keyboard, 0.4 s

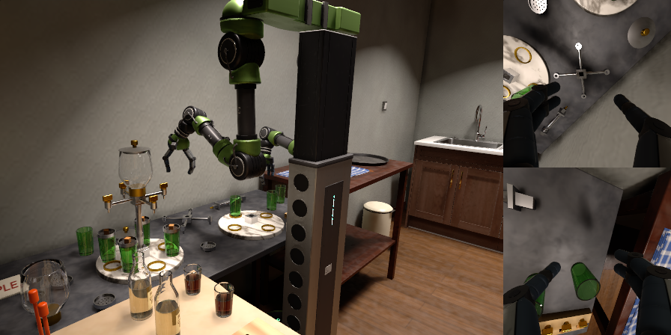R 92 481 1763, 13 94 31, 42 -33 84, 79, tips 0 -48 145, 12 48 147, -12 47 147. L -297 352 1402, 0 100 0, -99 0 15, 79, tips 0 49 146, 12 -47 147, -12 -47 147. Base. Camera 608, 0 23 97, 100 -2 0

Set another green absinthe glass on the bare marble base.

R> d33 s7 k9 e26 j3
